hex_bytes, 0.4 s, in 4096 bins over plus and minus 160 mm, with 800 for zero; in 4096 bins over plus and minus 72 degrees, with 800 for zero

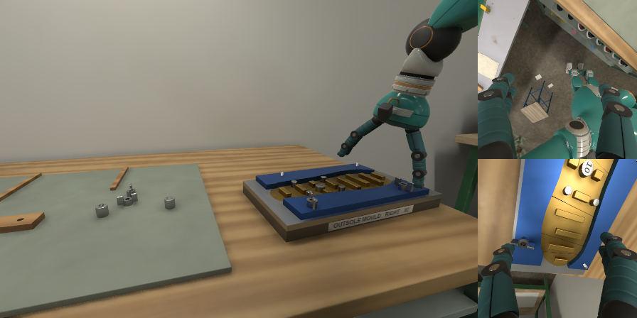R 294 144 467, -13 98 17, -62 -22 75, 126, tips 0 -77 144, 12 74 147, -12 74 147. L -387 -249 -177, 0 100 0, 70 0 72, 126, tips 0 75 145, 12 -74 147, -12 -74 147. Base. Head -46 16. Camera 1068, 0 28 96, 100 0 0

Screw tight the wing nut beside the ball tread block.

7DD7A77478438047FC00080082B812800800800800800800800800800800800800000800800800800800800800800800800800800800800
